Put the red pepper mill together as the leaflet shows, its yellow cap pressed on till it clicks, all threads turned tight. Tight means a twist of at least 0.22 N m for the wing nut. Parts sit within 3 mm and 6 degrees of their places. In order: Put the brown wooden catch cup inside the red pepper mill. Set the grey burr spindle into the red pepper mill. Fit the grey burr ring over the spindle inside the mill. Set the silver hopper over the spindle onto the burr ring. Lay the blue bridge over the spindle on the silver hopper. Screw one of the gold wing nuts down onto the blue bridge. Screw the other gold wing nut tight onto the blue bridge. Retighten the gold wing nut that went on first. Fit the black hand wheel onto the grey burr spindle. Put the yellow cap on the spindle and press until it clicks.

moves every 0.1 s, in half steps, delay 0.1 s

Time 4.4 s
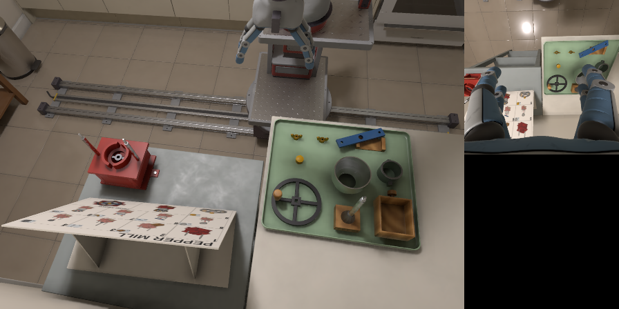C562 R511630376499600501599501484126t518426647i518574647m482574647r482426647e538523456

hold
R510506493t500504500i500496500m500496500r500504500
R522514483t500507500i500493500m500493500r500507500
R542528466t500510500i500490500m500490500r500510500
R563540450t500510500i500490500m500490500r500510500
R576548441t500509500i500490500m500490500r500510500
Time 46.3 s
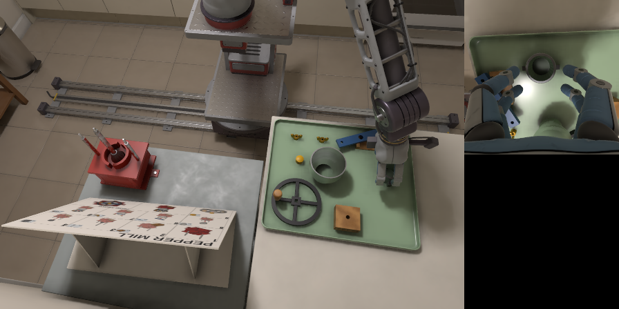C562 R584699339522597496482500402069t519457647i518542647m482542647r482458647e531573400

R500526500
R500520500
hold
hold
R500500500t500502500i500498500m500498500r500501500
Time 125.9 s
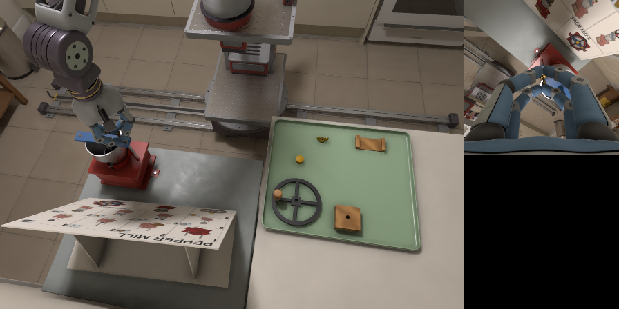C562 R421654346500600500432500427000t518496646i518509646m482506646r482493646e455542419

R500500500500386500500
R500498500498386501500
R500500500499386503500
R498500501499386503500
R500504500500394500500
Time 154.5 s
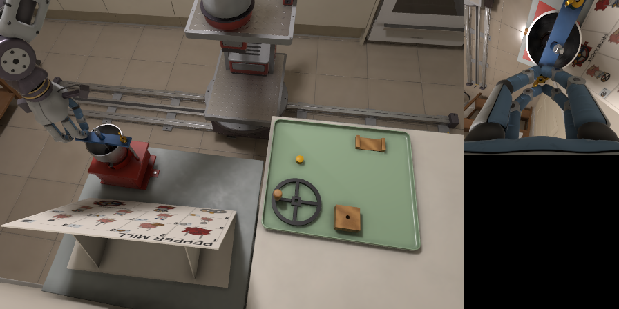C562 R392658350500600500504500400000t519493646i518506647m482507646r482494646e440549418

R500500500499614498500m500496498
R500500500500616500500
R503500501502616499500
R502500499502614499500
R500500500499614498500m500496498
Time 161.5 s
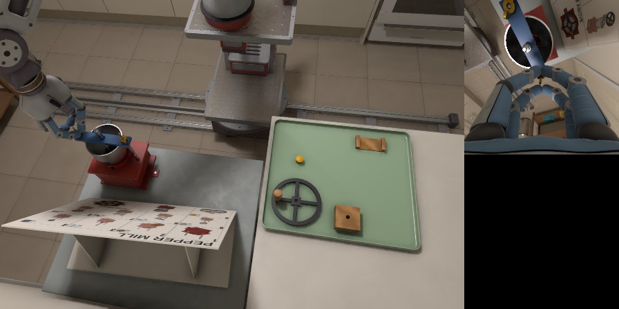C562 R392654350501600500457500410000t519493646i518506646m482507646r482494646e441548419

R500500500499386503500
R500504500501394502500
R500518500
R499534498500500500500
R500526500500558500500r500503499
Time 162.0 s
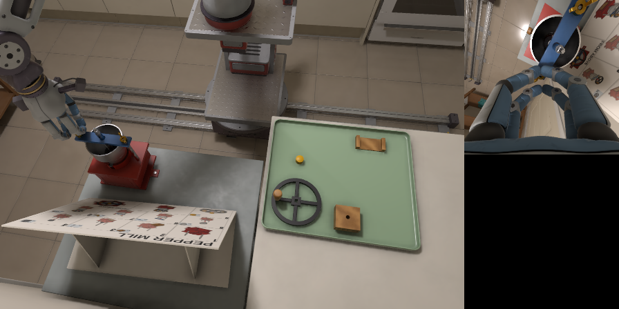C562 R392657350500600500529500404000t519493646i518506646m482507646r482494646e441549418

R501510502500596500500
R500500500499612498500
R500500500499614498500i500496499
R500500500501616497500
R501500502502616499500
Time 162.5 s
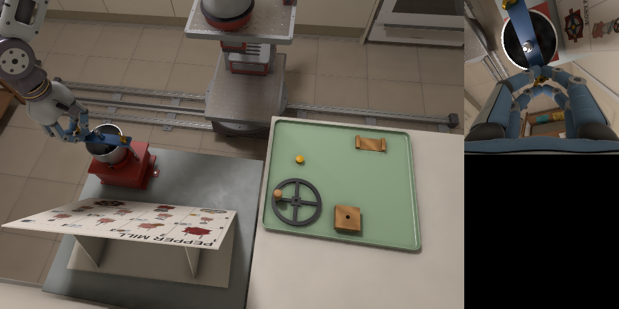C562 R392659350500600500439500421000t519493646i518506646m482507646r482495646e440549418

R500500500502616499500
R502500499500616500500i500496498
R502500499500616500500
R502500499500616500500
R500500500499616498500
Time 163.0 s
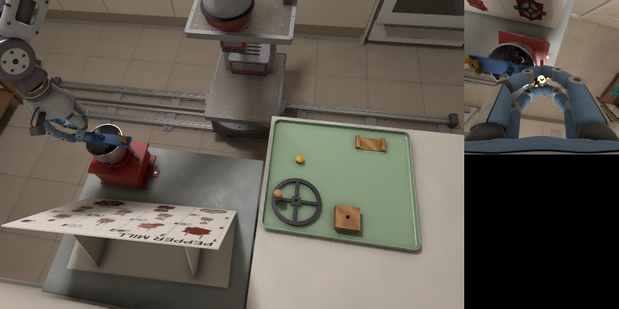C562 R392659350500600500401500513000t519493646i518506646m482507646r482495646e440549418

R500500500499616498500
R500500500502616499500r500502499
R500500500502616499500
R500500500502616499500
R500500500500608500500
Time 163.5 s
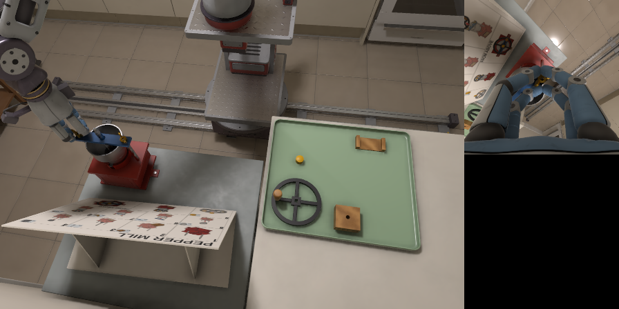C562 R392659350500600500452500588000t519493646i518506646m482507646r482494646e440549418

R500500500500570500500
R500500500500528500500
hold
hold
R501482502500484500500
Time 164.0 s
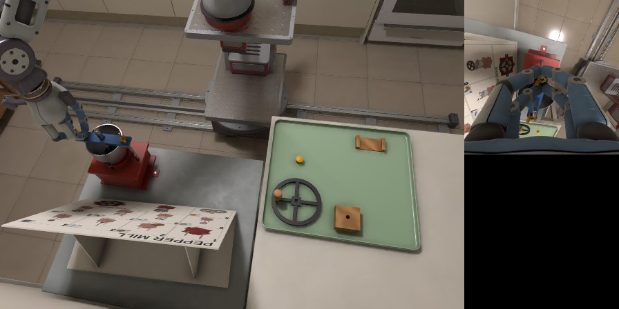C562 R392659350500600500492500600000t519493646i518506646m482507646r482494646e440549418

R501466502500464500500
R501472502500432500500
R500492500500404500500
R500500500500388500500i500497499
R500500500498386501500
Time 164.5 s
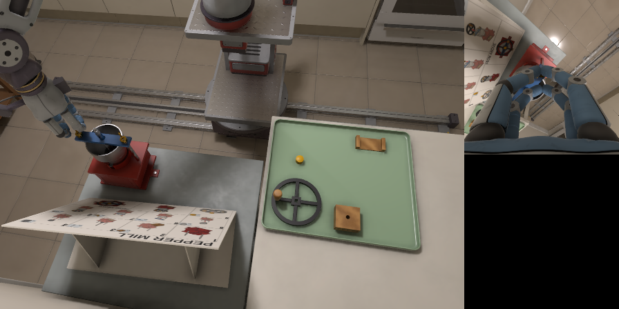C562 R392654350500600500440500580000t519493646i518506646m482507646r482494646e441548419

R500500500498386501500
R500500500498386501500
R500500500500386500500
R500500500501386502500
R500500500499386503500
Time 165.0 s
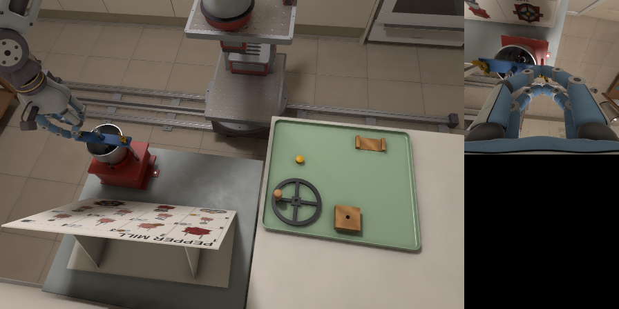C562 R392654350500600500400500490000t519493646i518506646m482507646r482494646e441548419

R500500500498384501500
R500500500500384500500
R500500500500386500500
R500500500500386500500
R500500500498386501500
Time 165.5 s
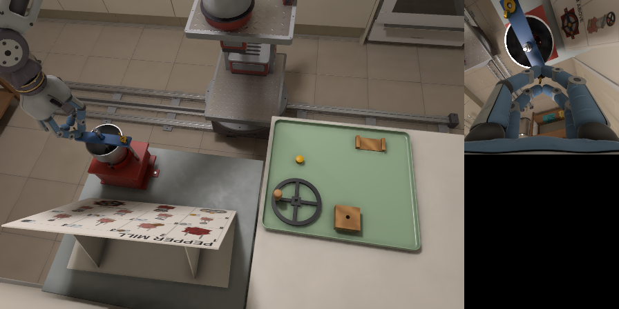C562 R392654350500600500467500406000t519493646i518506646m482507646r482494646e441548419

R500500500498386501500
R500502500499396503500
R500520500
R500534500500500500500
R500528500501556497500i500496498
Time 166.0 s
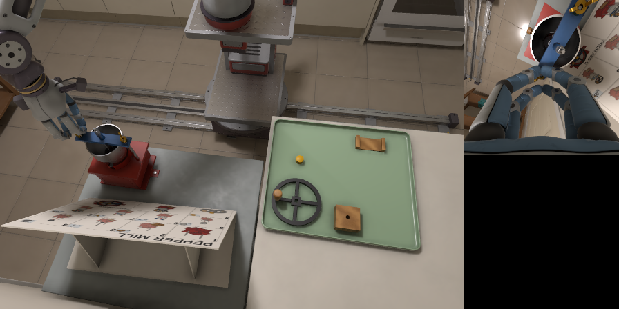C562 R392657350500600500529500404000t519493646i518506646m482507646r482494646e441549418

R500510500502594499500
R500500500502612499500
R500500500500616500500
R500500500500616500500
R500500500500616500500
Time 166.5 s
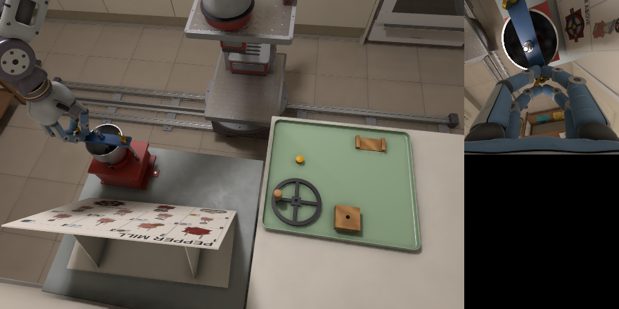C562 R392659350500600500439500421000t519493646i518506646m482507646r482494646e440549418

R500500500499616498500
R502500499499616498500
R500500500501616497500
R500500500502616499500
R500500500502616499500
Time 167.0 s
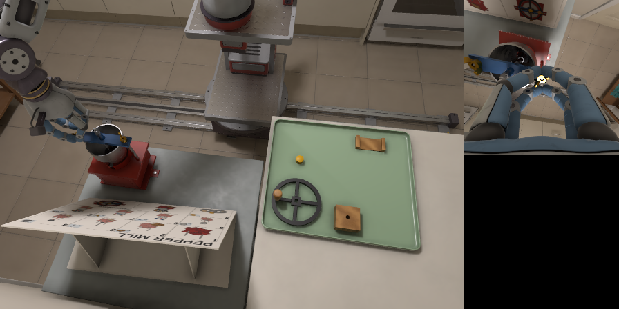C562 R392659350500600500401500513000t519493646i518506646m482507646r482494646e440549418

R502500499500616500500i500497499
R500500500500616500500
R500500500500616500500
R500500500502616499500
R501496502501606497500
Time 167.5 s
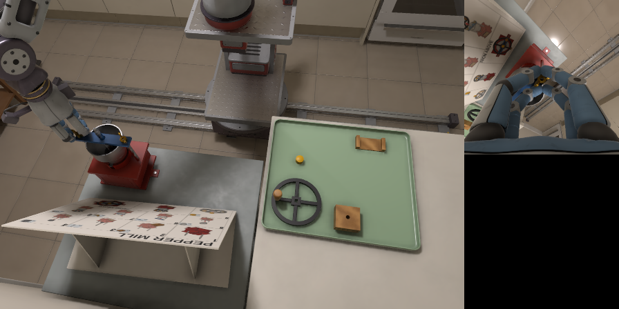C562 R392659350500600500461500592000t519493646i518506646m482507646r482494646e440549418

R501482502500554500500
R501468502500494500500
R502474499500438500500
R499490498500404500500
R500498500498388501500
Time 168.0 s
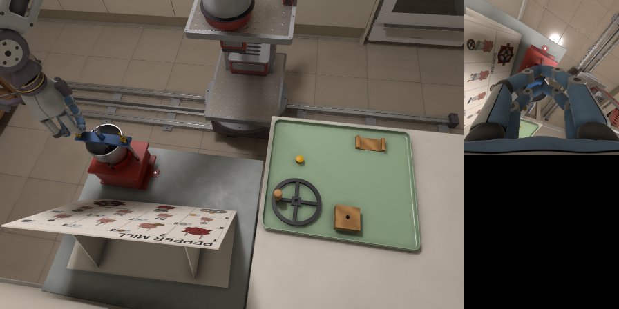C562 R392654350500600500449500586000t519493646i518506646m482507646r482494646e441548419

R500500500498386501500
R500500500499386503500
R500502500499386503500
R500500500500384500500
R500500500500384500500
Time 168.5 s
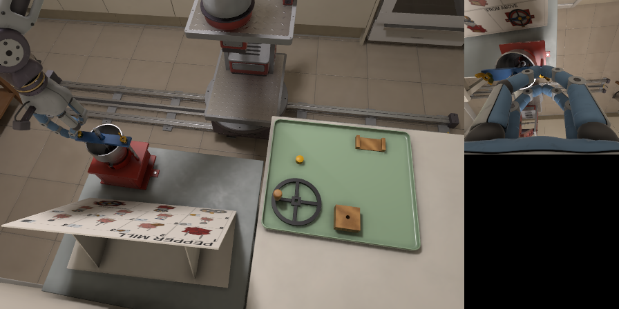C562 R392654350500600500400500500000t519493646i518506646m482507646r482494646e441548419

R500500500500386500500
R500500500498386501500
R500500500498386501500
R500500500498386501500
R500500500501386502500
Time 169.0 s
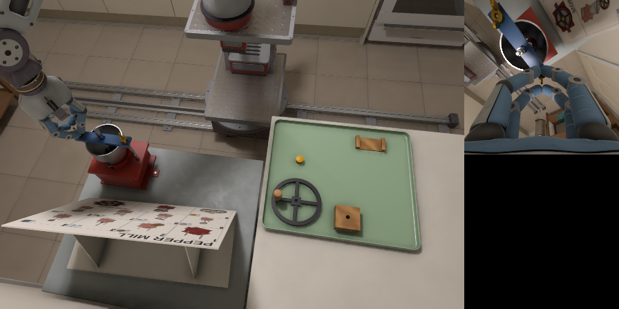C562 R392654350500600499449500414000t519493646i518506646m482507646r482494646e441548419

R500500500501386502500
R500500500498386501500
R500500500498392501500
R500500500500430500500
R500500500r500503499
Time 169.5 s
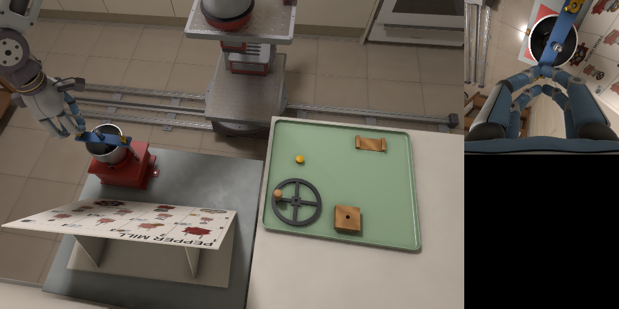C562 R392654350500600500533500406000t519493646i518506646m482507646r482494646e441548419

hold
hold
R500518500500512500500
R498534501500528500500
R497530499500562500500
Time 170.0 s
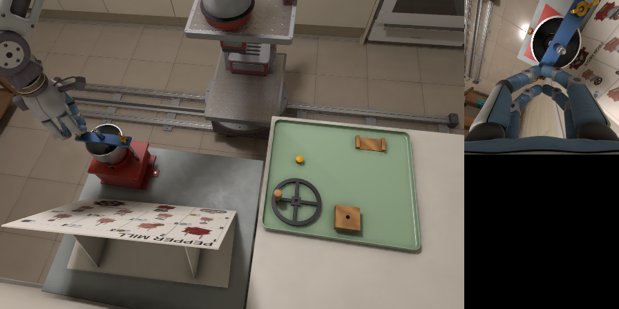C562 R392657350500600500529500404000t519493646i518506646m482507646r482494646e440549418

R500510500500594500500
R500500500500612500500
R500500500502616499500
R500500500501616497500
R500500500500616500500
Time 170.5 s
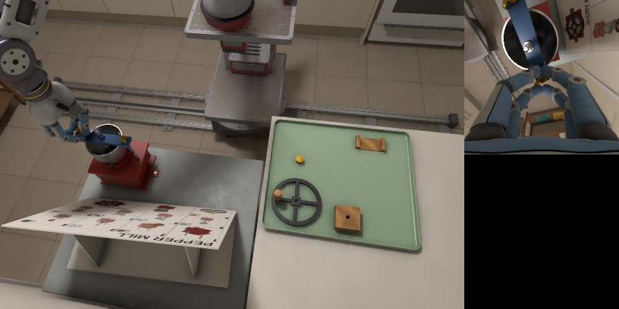C562 R392659350500600500439500421000t519493646i518506646m482507646r482494646e440549418

R500500500500616500500
R502500499502616499500
R500500500501616497500
R500500500500616500500
R500500500500616500500
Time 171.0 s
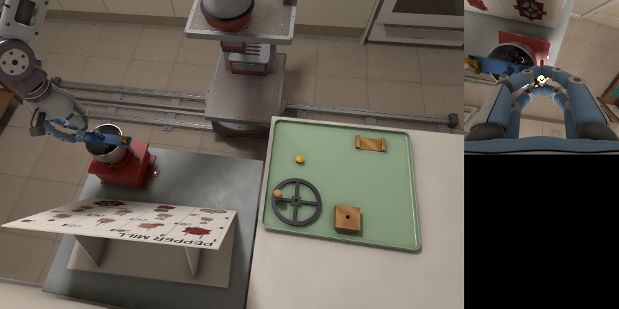C562 R392659350500600500401500513000t519493646i518506646m482507646r482494646e440549418

R500500500500616500500
R500500500499616498500
R500500500502616499500
R500500500502616499500
R500498500500606500500
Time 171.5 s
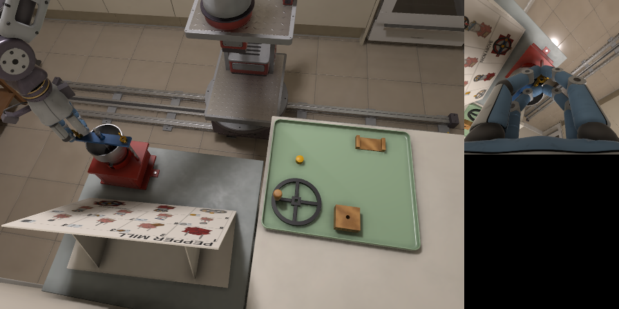C562 R392659350500600500461500592000t519493646i518506646m482507646r482494646e440549417

R500482500500554500500
R502468499500492500500
R502472499500438500500
R500490500500404500500
R500500500500388500500
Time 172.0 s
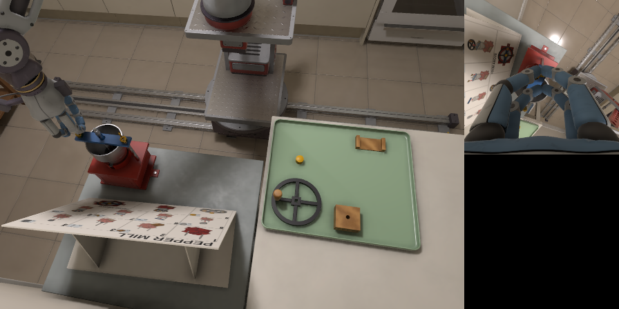C562 R392654350500600500449500586000t519493646i518506646m482507646r482494646e441548419

R501500502498386501500
R500500500498386501500
R498500501498386501500
R500500500501386502500
R500500500501386502500
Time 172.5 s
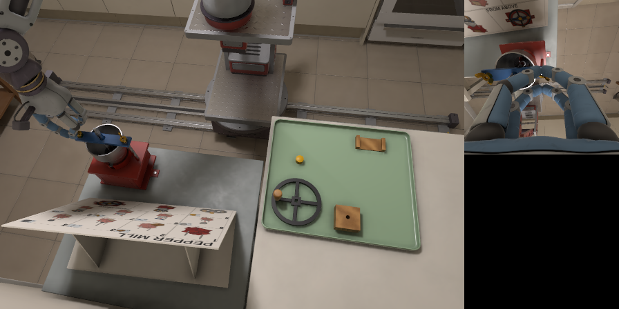C562 R392654350500600500401500511000t519493646i518506646m482507646r482494646e441548419

R500502500500384500500
R500500500498386501500
R500500500498386501500
R500500500500386500500
R500500500500386500500
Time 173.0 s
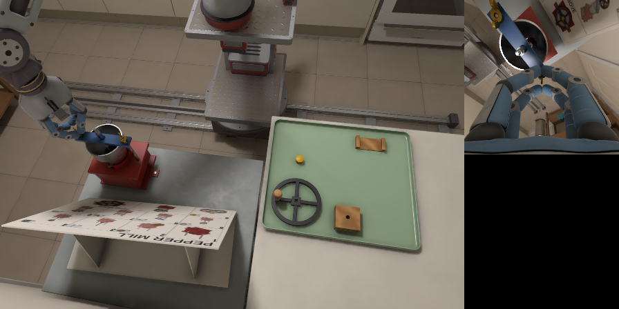C562 R392654350500600500449500414000t519493646i518506646m482507646r482494646e441548419

R500500500498386501500
R500500500498384501500
R500504500499394503500
R500518500
R500532500500500500500
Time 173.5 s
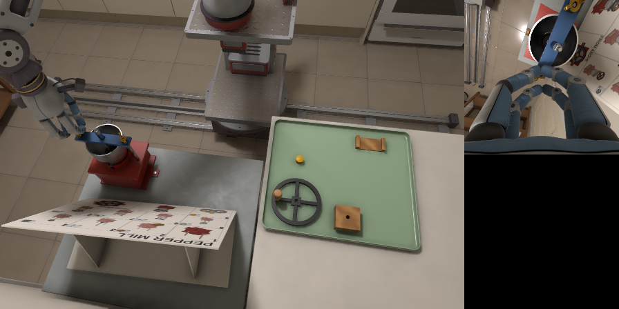C562 R392655350500600499533500406000t519493646i518506646m482507646r482494646e441548419

R500528500502558499500
R500510500502596499500
R500500500500612500500
R500500500499616498500
R500500500499616498500
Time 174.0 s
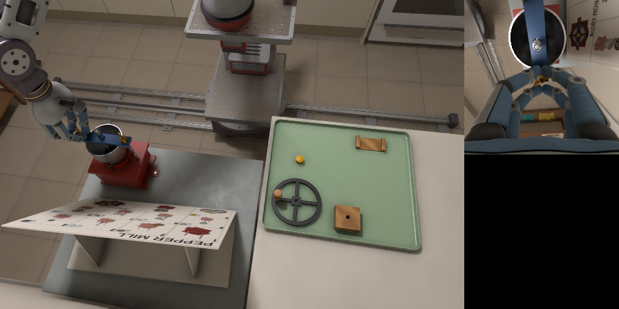C562 R392659350500600500467500406000t519493646i518506646m482507646r482494646e440549418

R500500500501616497500
R500500500502616499500
R500500500502616499500
R500500500500616500500
R500500500500616500500m500497498
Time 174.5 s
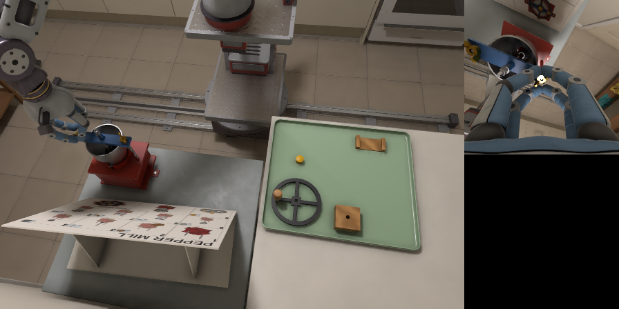C562 R392659350500600500400500492000t519493646i518506646m482507646r482494646e440549418

R502500499500616500500
R502500499501616497500r500502499
R500500500501616497500
R500500500502616499500
R500500500500616500500
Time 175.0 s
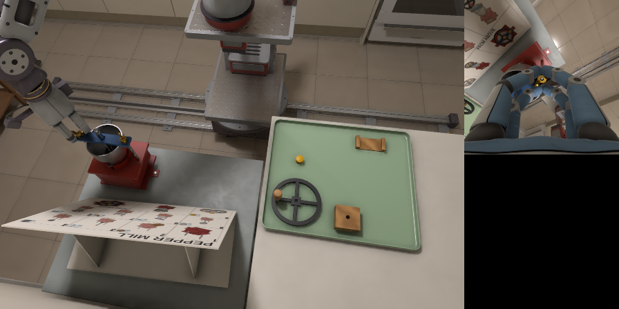C562 R392659350501600500443500582000t519493646i518506646m482508646r482494646e440549418

R500500500500608500500
R500500500500570500500r500502499
hold
hold
R500500500500500500500
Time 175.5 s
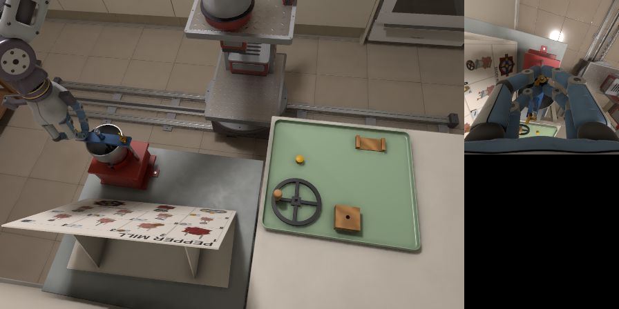C562 R392659350500600500491500600000t519493646i518506646m482507646r482494645e440549418

R501498502500498500500
R501482502500484500500
R501468502500466500500
R500474500500432500500t500502499
R500492500500404500500
R500500500500390500500
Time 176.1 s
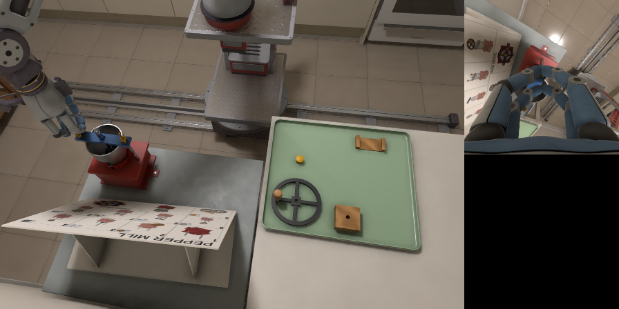C562 R392654350500600500448500586000t519493646i518506646m482507646r482494646e441548419

R500500500499386503500m500496499
R500500500499386503500r500503499
R500500500500386500500
R500500500500386500500
R500500500498386501500
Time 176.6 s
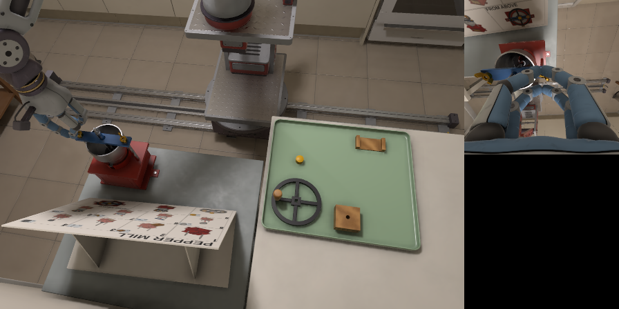C562 R392654350500600500400500500000t519493646i518506646m482507646r482494646e441548419

R500500500498386501500
R500500500500384500500
R500500500501384502500
R500500500498386501500
R500500500498386501500
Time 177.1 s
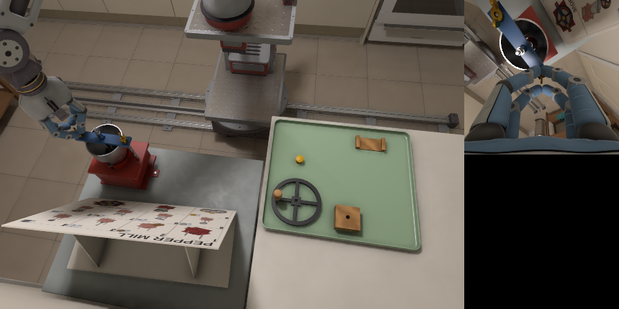C562 R392654350500600500449500414000t519493646i518506646m482507646r482494646e441548419

R500500500500386500500
R500500500501386502500
R500504500499396503500
R500518500498442501500
R500532500500500500500
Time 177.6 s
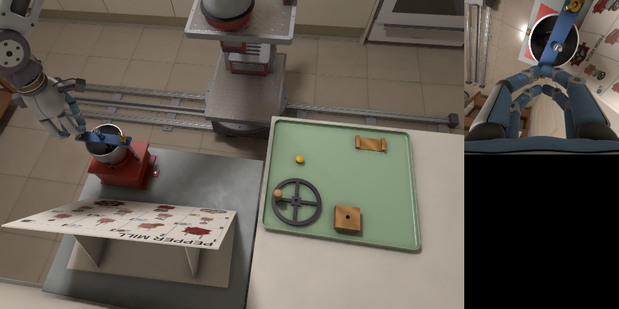C562 R392655350500600500532500405000t519493646i518506646m482507646r482494646e441548419

R500528500502556499500
R500510500502594499500
R500500500499612498500
R501500502499616498500
R501500502500616500500
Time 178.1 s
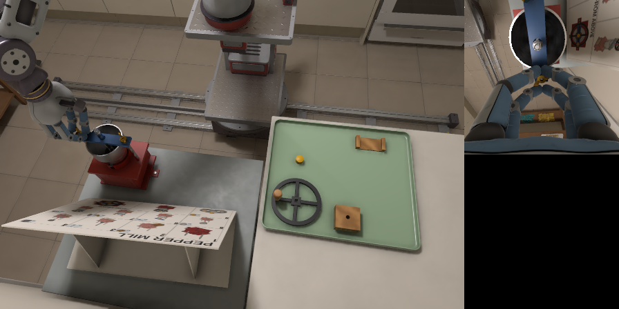C562 R392659351500600500457500410000t519493646i518506646m482507646r482495645e440549418

R502500499502616499500
R500500500502616499500
R500500500499616498500r500502499
R500500500500616500500
R500500500502616499500
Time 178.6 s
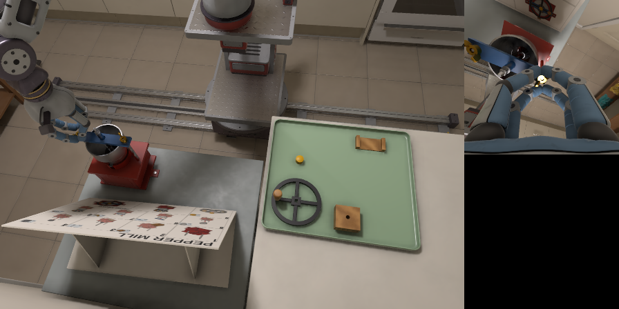C562 R392659350500600500400500491000t519493646i518506646m482507646r482495646e440549418

R500500500502616499500
R500500500499610498500
R501500502500570500500
R501500502500528500500
hold
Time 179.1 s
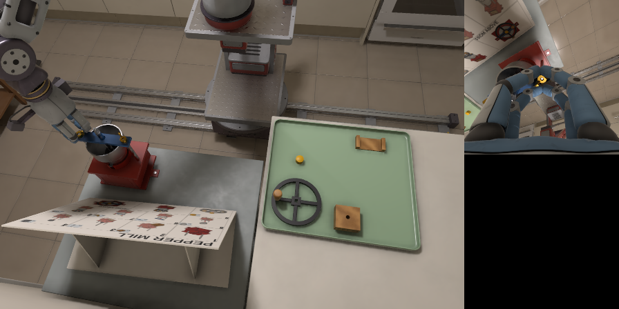C562 R392659350500600500420500560000t519493646i518505646m482507646r482495645e440549418

Rm500497499
R501500502500508500500r500502499
R501500502500546500500
R501500502502588499500
R501500502502610499500m500497498
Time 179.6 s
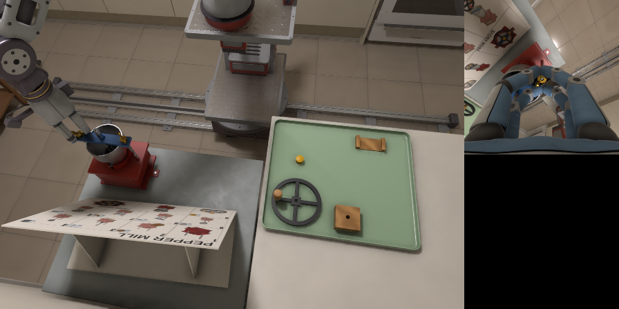C562 R392659350500600500443500582000t519492646i518505646m482507646r482495645e440549418

R501500502501608497500
R501500502500570500500t500502498
R501500502500530500500i500499499
hold
hold
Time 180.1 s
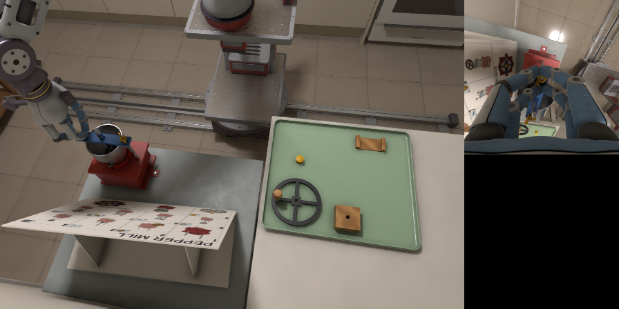C562 R392659350500600500490500600000t519491646i518504645m482508646r482495645e440549418

R503500501500530500500
R503500501502560499500
R503500501502574499500t500502499r500501499
R503500501500572500500
R503500501500548500500
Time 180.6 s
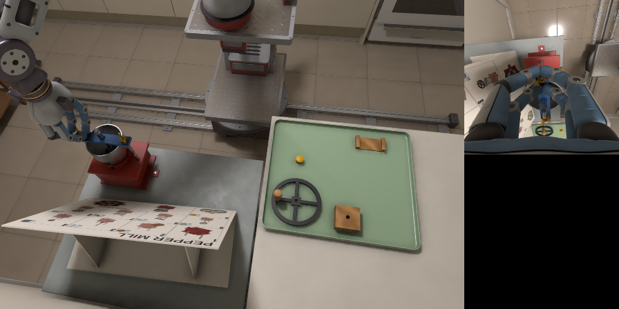C562 R392659350500600500534500594000t519491646i518504645m482508646r482495645e440549418

hold
Ri500501500
hold
R503496501500500500500
R503482501500488500500
R503466501500468500500
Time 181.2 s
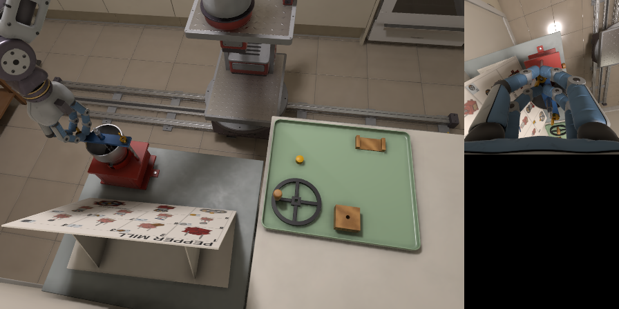C562 R392659350500600500540500592000t519491646i518504645m482508645r482494645e440549418

R503470501500436500500
R500490500500406500500
R500500500498392501500t500494501i500505501m500504501r500495501
R498500501498388501500t500498501i500502501m500500501r500499501
R498500501498388501500i500501501r500499501
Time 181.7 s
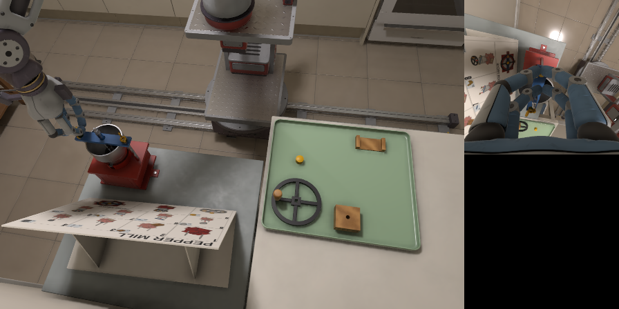C562 R392654351500600500469500595002t519489646i518507646m482508646r482492645e441548419

R500500500501388502500i500499501
R500500500501388502500t500502500i500498500m500497500r500502500
R500500500498388501500t500502500i500498500r500503500
R500500500498388501500t500503500i500498500
R500500500498388501500t500503500m500498500
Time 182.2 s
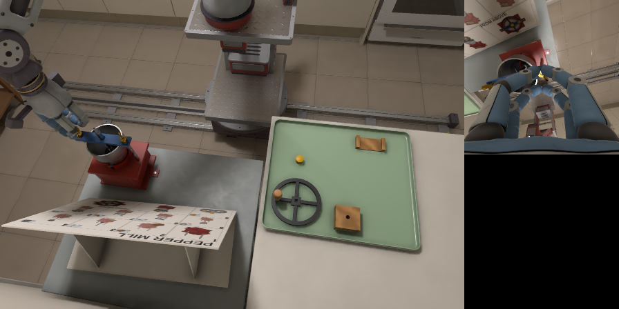C562 R392654351500600500403500524000t519491646i518507647m482507647r482493646e441548419

R500500500500388500500t500503500i500498500
R500500500500388500500t500503498i500494497m500494497r500506497
R500500500499388503500t500510496i500483492m500484492r500516493
R500500500499388503500t500510495i500482491m500483491r500517492
R500500500500388500500t500502499i500494498m500494498r500506498
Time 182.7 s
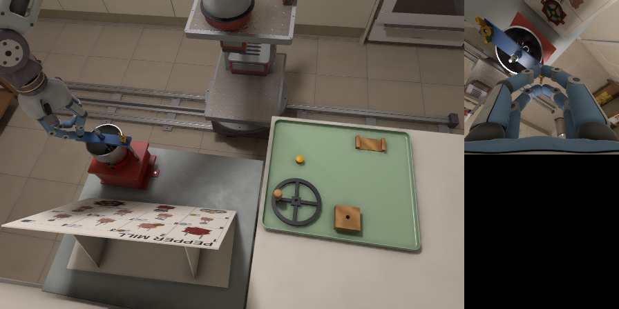C562 R392654351500600500428500431000t519493646i518505646m482506646r482495646e441548419

R499504498500396500500i500496498m500495498r500504498
R500518500t500501499
R500532500500498500500m500495498r500504498
R500528500500542500500
R500510500500566500500r500504498
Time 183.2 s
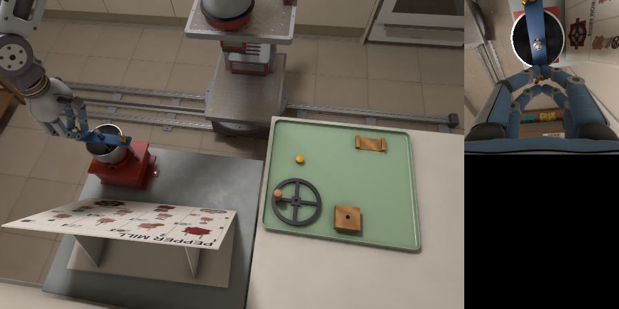C562 R392659350500600500469500405000t519492646i518505646m482506647r482494646e440549418

R501502502500576500500
R500502500501574497500m500494497r500502499
R500502500501550497500i500497499m500495497
R502504499500524500500t500504498i500501500r500498500
R502506499
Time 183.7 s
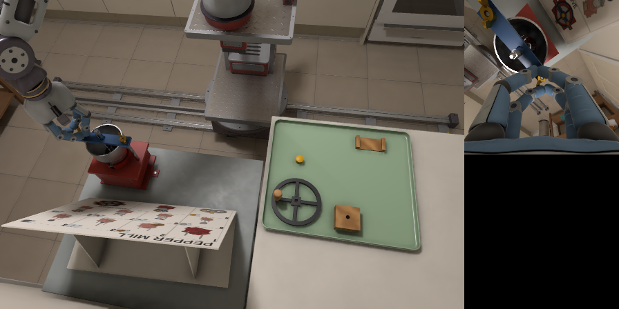C562 R392658351501600500427500431000t519489647i518500644m482511648r482500643e440549418

hold
R500506500500502500500t500504498i500502501m500492497r500495502
R500506500500490500500i500503501
R500506500500478500500m500493497
R500506500502470499500
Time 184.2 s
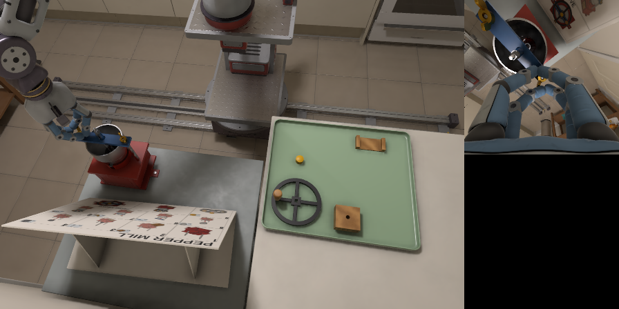C562 R392658351500600499430499429000t519489646i518501644m482511648r482500642e440549418

R500500500502466499500t500503499r500496502
R500478500500468500500
R502452499498472501500
R511440498500472500500
R521450495500468500500
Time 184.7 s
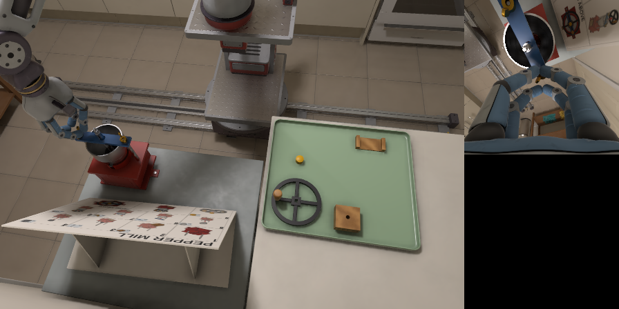C562 R392654351500600500450500413000t519490646i518504645m482508646r482494645e441547419

R533466495500464500500t500502499
R542482493500462500500i500498499
R545492491500462500500
R545494491500462500500
R545496491500460500500
